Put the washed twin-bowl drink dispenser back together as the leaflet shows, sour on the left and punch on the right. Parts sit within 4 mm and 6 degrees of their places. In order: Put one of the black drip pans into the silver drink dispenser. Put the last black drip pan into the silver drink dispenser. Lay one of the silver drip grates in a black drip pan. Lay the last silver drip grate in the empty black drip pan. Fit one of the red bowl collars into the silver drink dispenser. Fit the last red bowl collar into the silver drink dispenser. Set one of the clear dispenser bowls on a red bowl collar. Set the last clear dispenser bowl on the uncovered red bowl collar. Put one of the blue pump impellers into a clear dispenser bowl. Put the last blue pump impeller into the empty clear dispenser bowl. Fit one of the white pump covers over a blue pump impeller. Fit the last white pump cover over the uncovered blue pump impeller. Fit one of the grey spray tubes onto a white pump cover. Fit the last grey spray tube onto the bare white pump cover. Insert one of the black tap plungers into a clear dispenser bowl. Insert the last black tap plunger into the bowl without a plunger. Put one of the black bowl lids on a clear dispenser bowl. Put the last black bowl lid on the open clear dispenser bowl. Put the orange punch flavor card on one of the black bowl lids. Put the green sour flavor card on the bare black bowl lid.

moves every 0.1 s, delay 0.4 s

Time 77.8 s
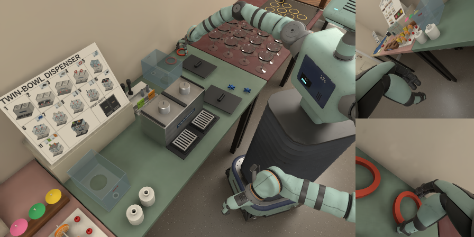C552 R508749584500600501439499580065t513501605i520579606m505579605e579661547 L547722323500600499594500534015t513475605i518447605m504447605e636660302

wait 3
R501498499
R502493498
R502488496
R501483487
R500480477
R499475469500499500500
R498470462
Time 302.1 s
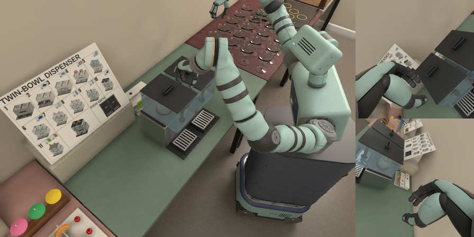C552 R549657526500600499406499466026t512520604i520558606m506558605e623659557 L507647403500600500578500437026t513480605i520442605m505441605e564653352

R500498498
hold
hold
hold
R502495499 L503494499
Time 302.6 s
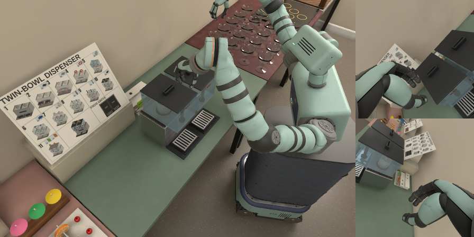C552 R549657525500600499406500466026t512520604i520558606m506558605e623659557 L507647403500600500578500437026t513480605i520442605m505441605e564653352

R504486499500500501500e498493499 L505485499500500501500e505487502
R505477499e499484498 L505477499e508477503
R505473499e499478497 L505473499500500501500e508474506
R502477499e498479496 L503477499e505478508
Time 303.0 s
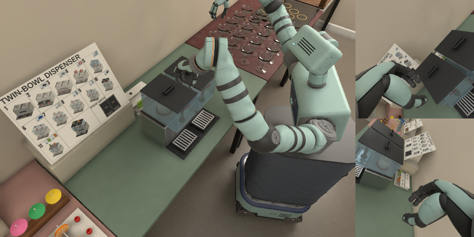C552 R549657525500600499406500466026t512520604i520558606m506558605e623659557 L507647403500600500578500437026t513480605i520442605m505441605e564653352

R498483499e497482496 L498483499e503481508
R495491500e498487498 L495493500500500499500e501488506
R496499500 L496500500
L499501500
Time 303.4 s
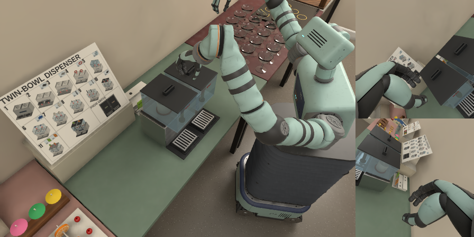C552 R550647525499600499406499466026t512520604i520558606m506558605e623653556 L509636403499600500578501437026t513480605i520442605m505441605e567644353

R501499499 L501500499
hold
hold
B500500502
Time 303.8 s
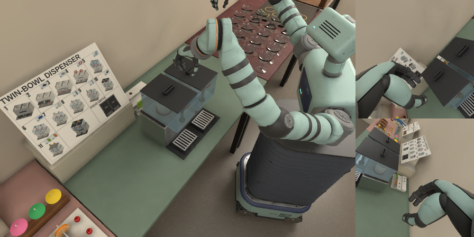C552 R549645525499600499406499466026t512520604i520558606m506558605e623647556 L507634403500600500578500437026t513480605i520442605m505441605e569638354

B501499508
B502497517
B504495528
B506494538
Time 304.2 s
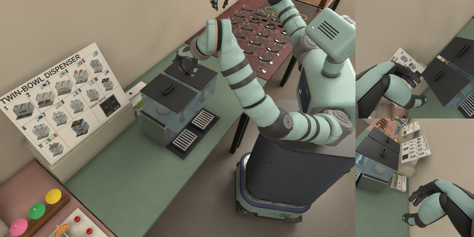C552 R549645525499600499406499466026t512520604i520558606m506558605e623647556 L507634403499600500578501437026t513480605i520442605m505441605e569639354

B507493547
B508491555
B509490563
B510489569
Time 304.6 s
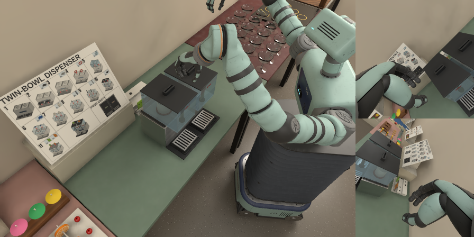C552 R542644519499600499408499460026t512520604i520558606m506558605e616647555 L509634394499600500582501443026t513480605i520442605m505441605e572639351

B510489572
B511489575
B511488577
B511488578
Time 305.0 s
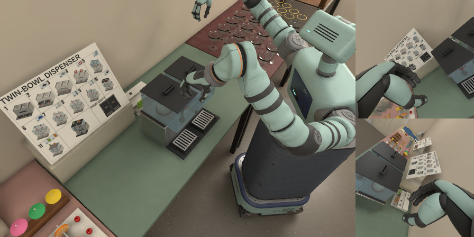C552 R524645500499600499417499444026t512520604i520558606m506558605e592647549 L514634371499600500591501458026t513480605i520442605m505441605e583639341

B511488577
B511488574
B510489569
B509490563
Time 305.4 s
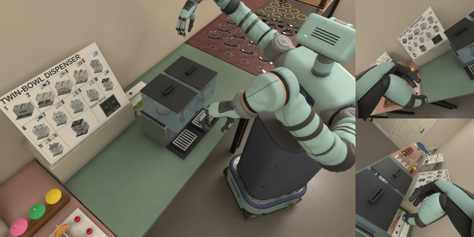C552 R507645471500600499432499427026t512520604i520558606m506558605e563647535 L527634343499600500598501481026t513480605i520442605m505441605e601639330

B509491557
B508493550
B506494541
B504495531
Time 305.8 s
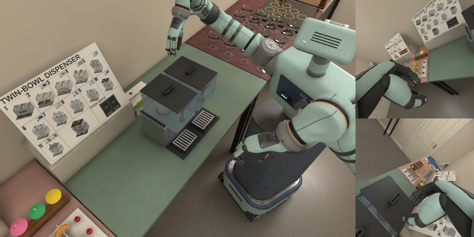C552 R497645441500600499450499413026t512520604i520558606m506558605e537647515 L546634321499600500600501503026t513480605i520442605m505441605e622639324

B502496521
B501498510
hold
hold
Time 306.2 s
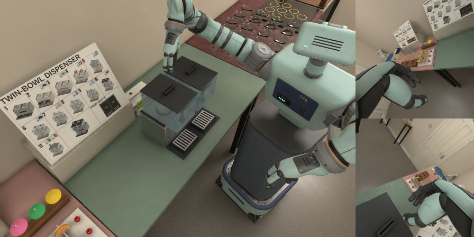C552 R495645420500600499463499407026t512520604i520558606m506558605e522647497 L560634308499600500598501517026t513480605i520442605m505441605e636639322

hold
R502497500t501502500i500498500
R503488503500498501500m500498500
R506478507501496503500
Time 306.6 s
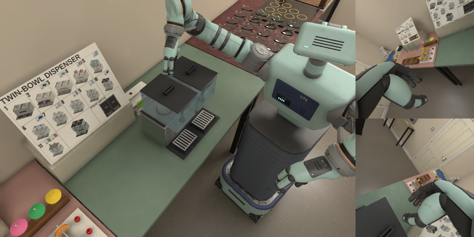C552 R495644417500600499466499406026t512520604i520558606m506558605e519647493 L563634307499600500598501520026t513480605i520442605m505441605e639639322

R509466512502494504500
R510457515502492505500
R509457518501491507500
R506462520501491507500
